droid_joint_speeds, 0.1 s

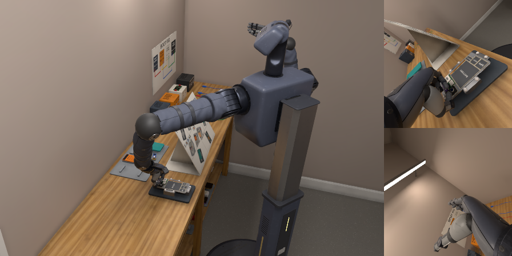R joints 35 34 18 130 48 -68 97, 527 -295 633, 63 77 11, 77 -64 5, 96, tips 15 -12 123, 21 106 124, 4 106 125, -13 107 122, -28 104 102. L joints 49 93 -107 105 -23 22 63, 275 405 49, 2 -2 -100, -50 87 -3, 2, tips 18 -34 107, 18 -59 108, 7 -44 74, -10 -40 66, -21 -39 60. Torso joints 827. Base. Camera -921 1058 1135, 71 -49 -50, -55 -83 4

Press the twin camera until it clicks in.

[0.00, 0.00, 0.00, 0.00, 0.00, 0.00, 0.00, 0.00, 0.000, 0.000, 0.000, 0.000, 0.000, 0.000, 0.000, 0.000, 0.000, 0.000, 0.000, 0.000, 0.000, 0.000, 0.000, 0.00, 0.00, 0.00, 0.00, 0.00, 0.00, 0.00, 1.00, 0.010, -0.014, 0.000, 0.009, 0.015, 0.003, 0.000, 0.000, 0.000, 0.000, 0.000, 0.000, 0.000, 0.000, 0.000, 0.000, 0.000, 0.000, 0.00]
